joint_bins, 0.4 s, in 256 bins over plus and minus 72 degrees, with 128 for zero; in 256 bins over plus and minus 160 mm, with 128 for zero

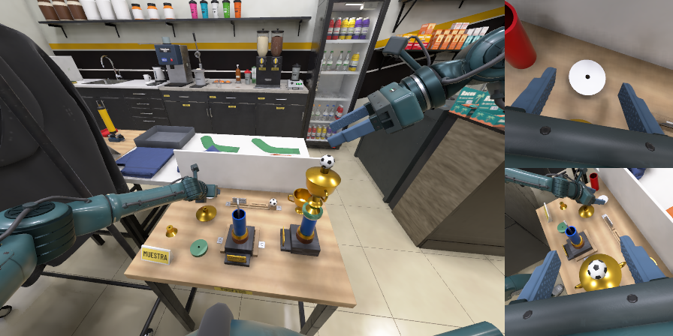R joints 91 81 -58 116 -60 71 -16, 416 -246 417, 42 64 -64, 84 -55 0, 74. L joints 76 18 -103 65 42 -40 -114, 680 81 54, 69 -14 -71, -19 -98 0, 77. Torso joints 395. Base. Camera 116 -15 560, 81 -14 -57, -17 -99 0

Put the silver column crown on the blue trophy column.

128 128 128 128 128 128 128 171 127 126 128 123 129 131 126 180 128 128 128 128
